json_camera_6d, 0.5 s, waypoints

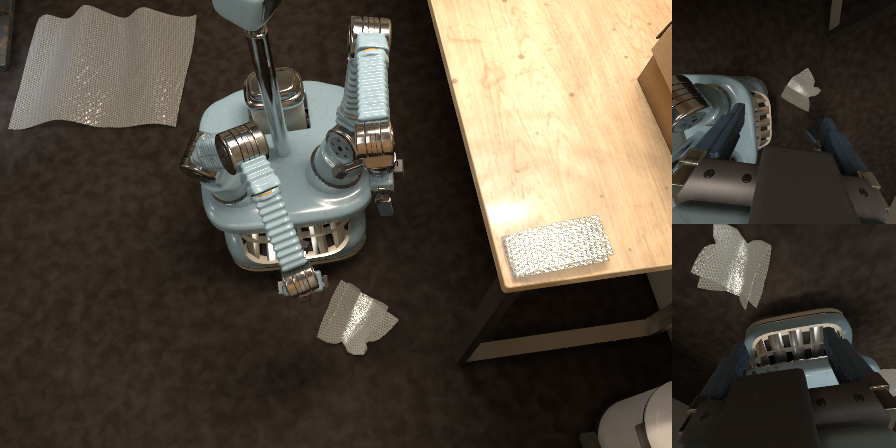R -82 163 1613, 0 18 98, -99 13 -3, 94. L 115 -75 1404, 18 40 90, -4 91 -40, 93. Camera 1930, -4 -40 -91
{"right": {"position": [-0.082, 0.163, 1.613], "rotation": [0.136, 0.975, -0.175, -0.991, 0.134, -0.027], "gripper": 0.094}, "left": {"position": [0.115, -0.075, 1.404], "rotation": [0.983, -0.038, -0.177, -0.037, 0.915, -0.403], "gripper": 0.093}}

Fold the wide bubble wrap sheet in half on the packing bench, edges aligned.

{"right": {"position": [-0.056, 0.224, 1.776], "rotation": [-0.353, 0.874, -0.333, -0.912, -0.243, 0.331], "gripper": 0.094}, "left": {"position": [0.115, -0.070, 1.415], "rotation": [0.983, -0.038, -0.178, -0.038, 0.914, -0.403], "gripper": 0.093}}
